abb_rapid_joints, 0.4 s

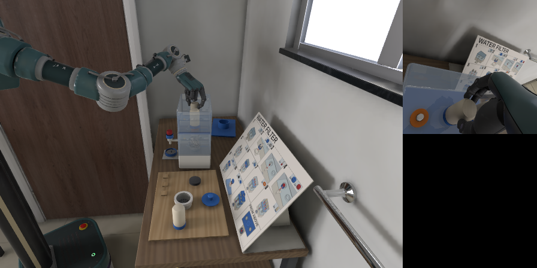R joints 61 33 -51 73 21 -102 86, 670 -294 266, 1 0 -100, 40 -92 1, 35, tips 15 21 125, 24 71 126, 6 71 125, -10 41 58, -21 41 52. Torso joints 795. Base. Camera 138 -1043 628, 53 70 -49, 80 -60 0
MoveAbsJ [61.0,32.9,-50.7,73.2,21.4,-102.4,86.3], vmax, fine, tool0;
g_MoveTo 35.0;
Set_thumb [15.2,21.4,124.5];
Set_index [23.8,71.4,125.6];
Set_middle [5.8,71.4,125.4];
Set_ring [-9.5,40.7,58.1];
Set_little [-21.3,40.7,52.3];
Set_torso [794.7];
Set_base [0.0,0.0,0.0];

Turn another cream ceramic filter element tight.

MoveAbsJ [56.6,46.1,-49.8,83.4,39.3,-74.7,46.1], vmax, fine, tool0;
g_MoveTo 41.5;
Set_thumb [14.6,17.9,124.6];
Set_index [23.7,75.4,125.6];
Set_middle [5.7,74.3,125.3];
Set_ring [-10.1,40.3,58.7];
Set_little [-21.3,39.7,53.3];
Set_base [0.1,0.0,0.0];
